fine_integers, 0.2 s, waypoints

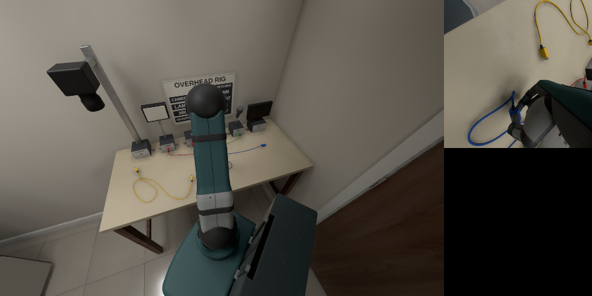R 295 -353 896, -19 -71 -67, 69 39 -61, 1, tips 18 34 107, 18 55 109, 6 44 63. Base. Head -59 47. Camera -19 105 1629, 36 -59 -73, -86 -52 0
29515,-35348,89596,11500,25015,-11960,79,1767,3395,10667,1847,5512,10931,607,4438,6253,0,0,0,-10270,8138

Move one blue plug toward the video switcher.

30567,-36564,88527,11056,25121,-12042,0,1984,5196,9549,2340,3517,9390,607,4448,6238,0,-1,-1,-10267,8138
